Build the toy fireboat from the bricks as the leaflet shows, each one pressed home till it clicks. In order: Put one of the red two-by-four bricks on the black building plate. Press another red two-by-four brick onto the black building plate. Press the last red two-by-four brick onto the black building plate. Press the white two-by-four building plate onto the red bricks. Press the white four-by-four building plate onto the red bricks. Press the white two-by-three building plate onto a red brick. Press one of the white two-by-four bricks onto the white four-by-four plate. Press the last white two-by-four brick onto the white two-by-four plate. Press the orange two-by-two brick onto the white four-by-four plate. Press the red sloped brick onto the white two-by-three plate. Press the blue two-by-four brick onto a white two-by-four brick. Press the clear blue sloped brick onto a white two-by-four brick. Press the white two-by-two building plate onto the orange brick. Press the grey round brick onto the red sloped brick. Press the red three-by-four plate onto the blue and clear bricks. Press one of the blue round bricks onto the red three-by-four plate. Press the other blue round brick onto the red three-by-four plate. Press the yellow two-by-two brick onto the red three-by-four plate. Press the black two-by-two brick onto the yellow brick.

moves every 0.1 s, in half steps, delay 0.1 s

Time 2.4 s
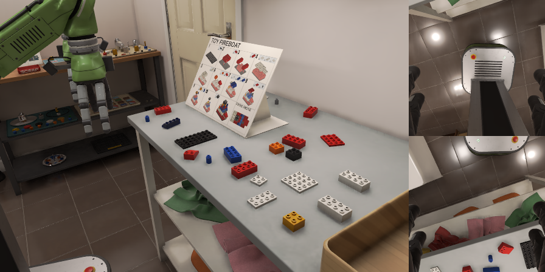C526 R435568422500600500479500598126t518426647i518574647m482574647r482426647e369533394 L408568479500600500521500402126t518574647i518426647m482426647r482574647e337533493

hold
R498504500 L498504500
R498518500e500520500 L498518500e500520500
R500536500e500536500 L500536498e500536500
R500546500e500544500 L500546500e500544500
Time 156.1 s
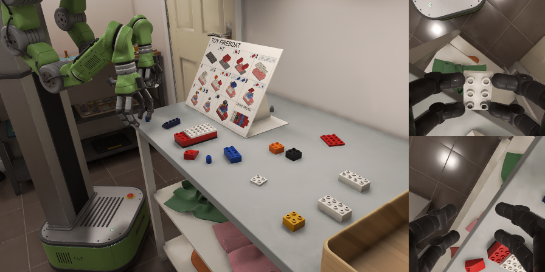C526 R444596482508600496545500589043t518470647i518529647m482529646r482470647e374565514 L437601586505600498536501593025t518522630i518480630m482480630r482521630e369564619

B499441578
B499440579
B499440580
B499440580
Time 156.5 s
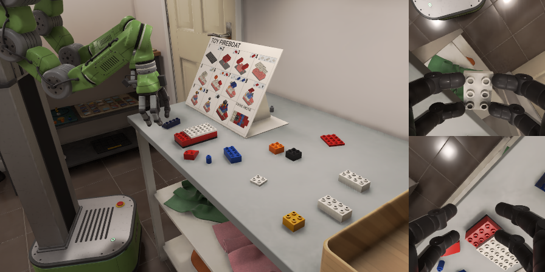C526 R460596482509600498523500597043t518470647i518529647m482529646r482470647e384565497 L428601581505600499513500599025t518522630i518480630m482480630r482521630e355564598

B499441578
B498444575
B498447571
B499450567
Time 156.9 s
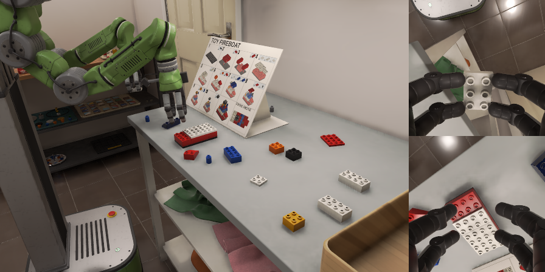C526 R475596486509600500499500600043t518470647i518529647m482529646r482470647e398565482 L421601575505600500489500599025t518522630i518480630m482480630r482521630e346564575

B499454561
B498460553
B498466546
B498472538
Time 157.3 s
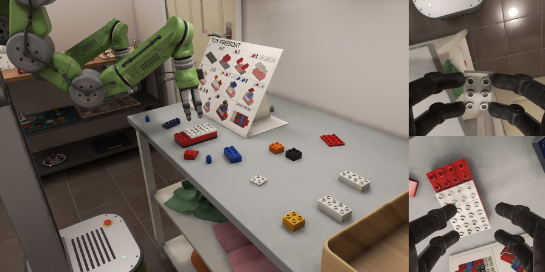C526 R486596492508600502481500598043t518470647i518529647m482529646r482470647e412565474 L417601570505600501471500596025t518522630i518480630m482480630r482521630e343564554

B499478529
B499485519
B499492510
B499496503
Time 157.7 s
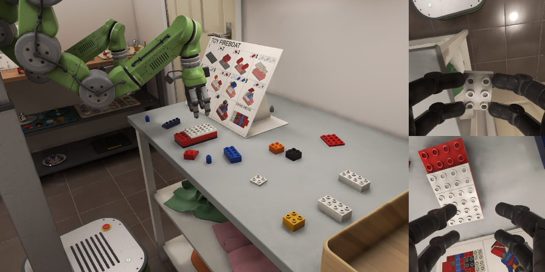C526 R491596495508600502474500596043t518470647i518529647m482529646r482470647e419565471 L415601567505600502464500593025t518522630i518480630m482480630r482521630e343564544

B498492501
B496483501
B494473501
B493464501
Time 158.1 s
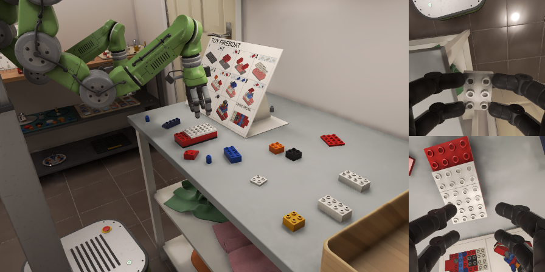C526 R492596492509600502473501596043t518470647i518529647m482529646r482470647e421565467 L416601564505600501463501593025t518522630i518480630m482480630r482521630e344564540

B491457502
B489451503
B488446503
B488442503
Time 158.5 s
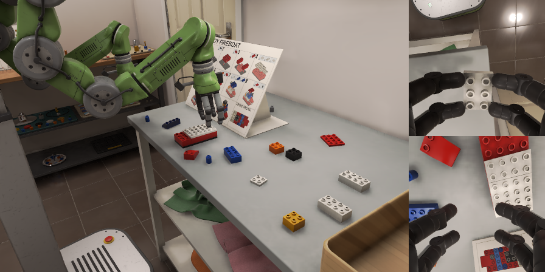C526 R501596473508600502473500596043t518470647i518529647m482529646r482470647e428565450 L425601544505600502463500593025t518522630i518480630m482480630r482521630e352564523

B487440503
B487439503
B487440503
B487441503
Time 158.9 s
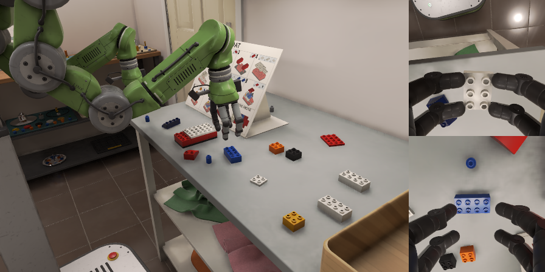C526 R513596450508600503472500596043t518470647i518529647m482529646r482470647e440565427 L436601520505600502462500592025t518522630i518480630m482480630r482521630e362564499

B488444503
B489450503
B490456503
B492463502
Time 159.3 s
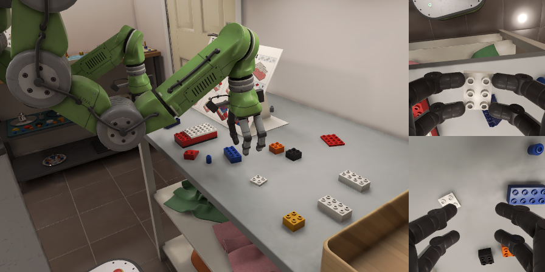C526 R523596428508600503471500596043t518470647i518529647m482529646r482470647e451565404 L446601498505600502461500592025t518522630i518480630m482480630r482521630e373564476

B494471502
B496480501
R497498505 B498488500
hold
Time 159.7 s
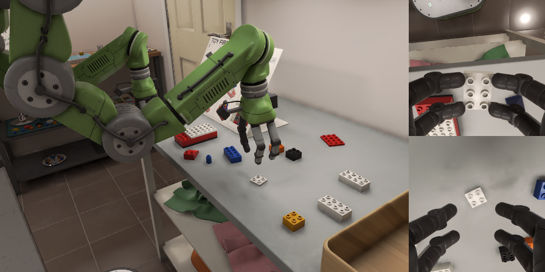C526 R528596418508600503470500595043t518470647i518529647m482529646r482470647e457565393 L450601488505600502461500592025t518522630i518480630m482480630r482521630e378564463

hold
hold
hold
hold
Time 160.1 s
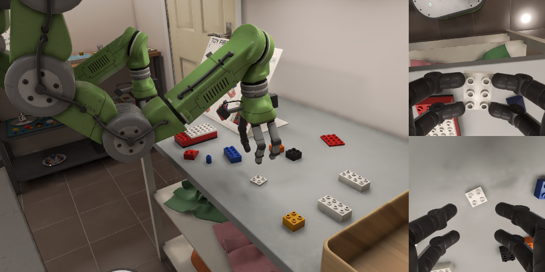C526 R528596419508600503470500595043t518470647i518529647m482529646r482470647e458565392 L450601489505600502461500592025t518522630i518480630m482480630r482521630e379564462

R517502481500508502500 L520498487500498502500
R535506466500516502500 L543500479500494502500
R550510456498524502500 L560504472499492504500
R558512446499528504500 L572508466499492504500
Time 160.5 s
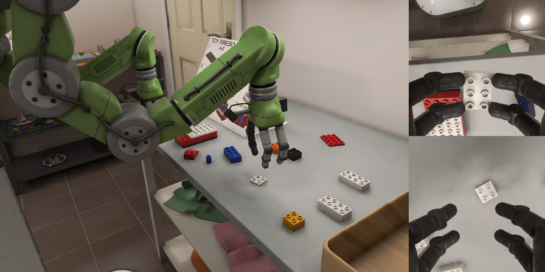C526 R533597414507600502478500598043t518470647i518529647m482529646r482470647e461565392 L457601485503600502458500591025t518522630i518480630m482480630r482521630e383564464

R564512441499530504500 L572512466499492504500
R563514439499530504500 L562516468498492502500
R561514438500530502500 L543520477498494500500
R559514440500530502500 L522522486500496500500
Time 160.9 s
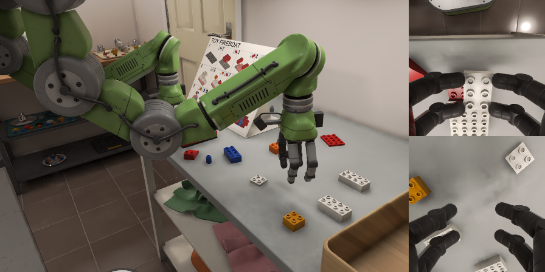C526 R548601401503600500501500600043t518470647i518529647m482529646r482470647e472564391 L472605478499600501452499588025t518522630i518480630m482480630r482521630e398564466

R556514446500530502500 L505514495
R551514451500526502500 L500504500
R539512463500520502500
R526508476500514500500
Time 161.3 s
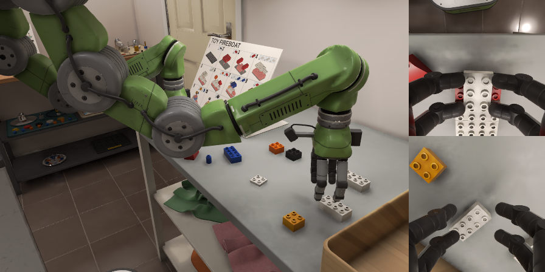C526 R560605389500600501522499598043t518470647i518529647m482529646r482470647e484562387 L474607477499600501451498587025t518522630i518480630m482480630r482521630e401566466

R512502488498508498500
hold
hold
R496498501
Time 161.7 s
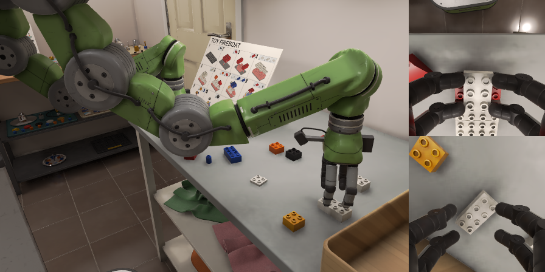C526 R563605387500600500527500596043t518470647i518529647m482529646r482470647e488560386 L474607477499600501451498587025t518522630i518480630m482480630r482521630e400566466

hold
hold
L496498503
hold
hold
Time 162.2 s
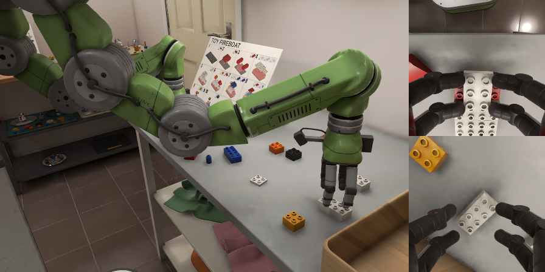C526 R563606387500600500527500596043t518470647i518529647m482529646r482470647e488561386 L474607477499600501451498587025t518522630i518480630m482480630r482521630e400566466

hold
Re506510499 L498506500500498500500e504514501
L500512500500498498500e504516501
L502512500
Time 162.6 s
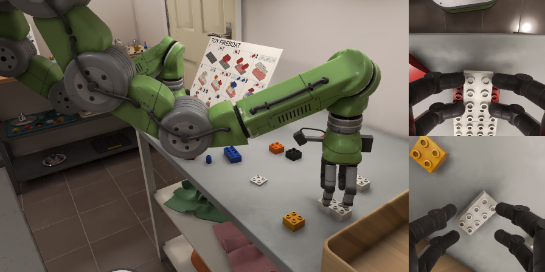C526 R563606387500600500527500596043t518470647i518529647m482529646r482470647e488562386 L474609477499600501451498587025t518522630i518480630m482480630r482521630e401567466

L502508502
L498506502
L498504500
L498504500
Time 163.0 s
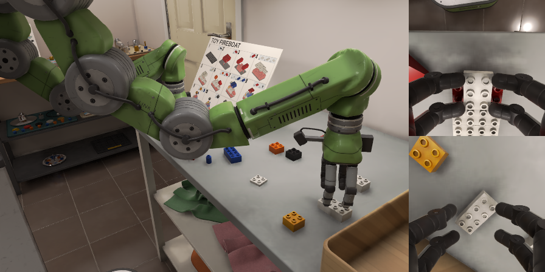C526 R563605387500600500527500596043t518470647i518529647m482529646r482470647e488562386 L474610478500600501451499587025t518522630i518480630m482480630r482521630e401568466

hold
L498502502
L498504500
L496508501
L496512501
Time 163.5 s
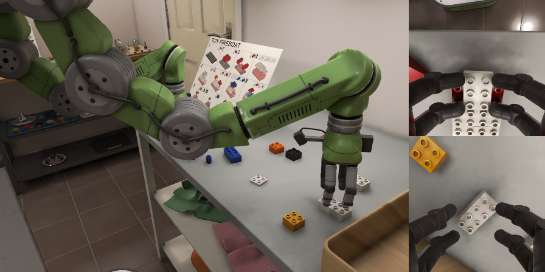C526 R563605387500600500527500596043t518470647i518529647m482529646r482470647e488562386 L475611478500600501451499587025t518522630i518480630m482480630r482521630e401569466

L496516499
L494514499
L494512499
hold
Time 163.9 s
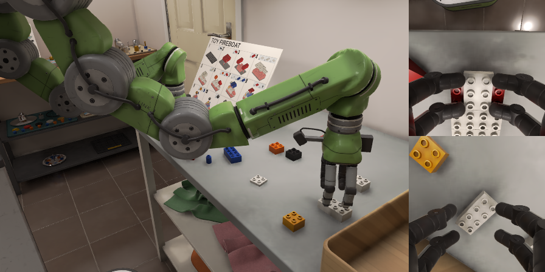C526 R563605387500600500527500596043t518470647i518529647m482529646r482470647e488562386 L475612478501600502451499587026t518522630i518480629m482480629r482522630e400569466

hold
R498498500500508500500 L494510499t500499500i500503499m500503499r500495498
R498498500500518500500 L496508499t500499500i500501500m500501500r500499500
R498498500500528500500 L496506499t500501500i500499500m500499500r500501500
R498496500500532500500 L496502499t500502500i500498500m500498500r500502500
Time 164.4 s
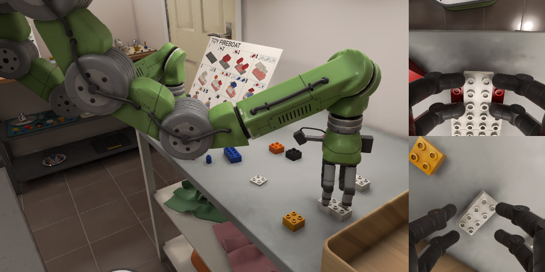C526 R563606387500600500533500594043t518470647i518529647m482529646r482470647e488562386 L475612478501600501451499587026t518523629i518480629m482480629r482522629e400569466

R498496500500534500500 L498500500t500503500i500497500m500497500r500503500
R498498500500534500500 L498498500t500503500i500496500m500496501r500504501
R498498500500534500500 Lm500496501r500504501
R498498500500534500500 L498496498m500496501
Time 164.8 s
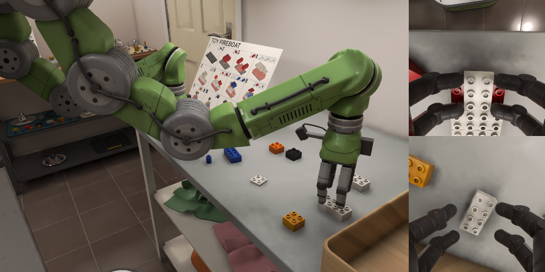C526 R563606387500600500556500583043t518470647i518529647m482529646r482470647e488563386 L475612478500600501451499587031t518525629i518478629m482478629r482524629e401569466

R496498501502534500500 Lt500501500
R496498501502534500500 L498496500i500499501
R498496500500534500500 L498494500t500500501i500498501m500499501
R498496500500530500500 L498488500r500500501
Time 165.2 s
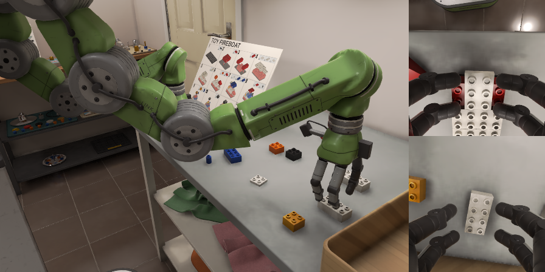C526 R563606387500600501576500565043t518470647i518529647m482529646r482470647e488563386 L475612478500600501451499587034t518527629i518476629m482474629r482526630e401569466

R498498500500522498500 L498470500
R498498500500514498500 L495454505500498500500i500499501
R496498501500508500500e500502500 L478462528500488500500e491474506
Re504498499 L458478553500480500500e475476508
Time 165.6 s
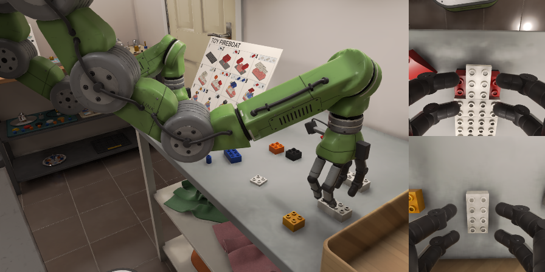C526 R563605387500600500586500551043t518470647i518529647m482529646r482470647e488564386 L475606478500600501450499587036t518527630i518474630m482474630r482527631e401566466

Re502500500 L446486569498474500500e467480509
Re502504500 L442488578498470500500e469480507
Re502506500 L440488580500468502500e473482506
L440490578500470502500
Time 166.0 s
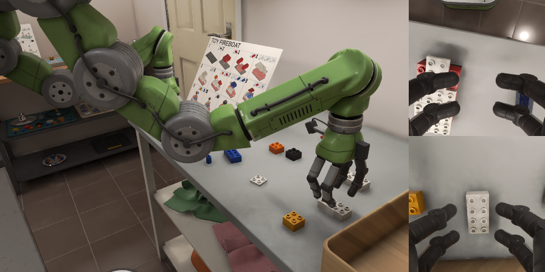C526 R563605387500600501587500550043t518470647i518529647m482529646r482470647e488564386 L464602492501600500435501576036t518526630i518474631m482474630r482526631e394562468

L443492574500472502500
L448494569502472502500
L460496555502478500500
L471498537500486500500
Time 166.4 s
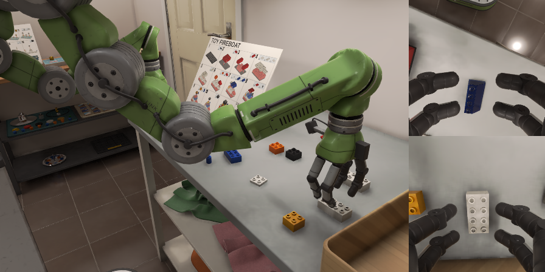C526 R563605387500600501587500550043t518470647i518529647m482529646r482470647e489564386 L452600508500600500420500559036t518526630i518474631m482474630r482526631e390560469

Re500502500 L483500519e498490502
L493500505502498502500
hold
hold
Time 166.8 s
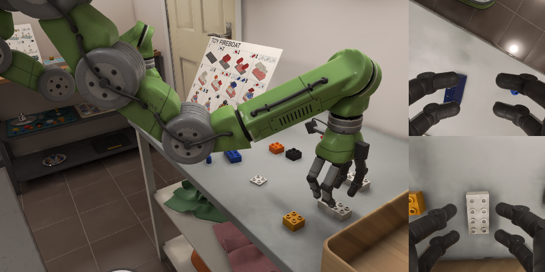C526 R563605387500600501587500550043t518470647i518529647m482529646r482470647e489565386 L449600514500600500416500554036t518526630i518474631m482474630r482526631e389559470

hold
hold
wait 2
R496496501
hold
